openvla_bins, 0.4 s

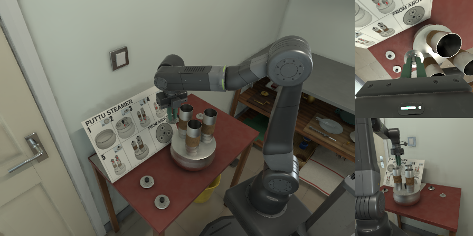R -21 -7 961, -1 73 68, 89 -30 33, 11. Base. Camera 916, 4 -74 -67

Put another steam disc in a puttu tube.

168 83 141 126 119 130 1 128 128 128
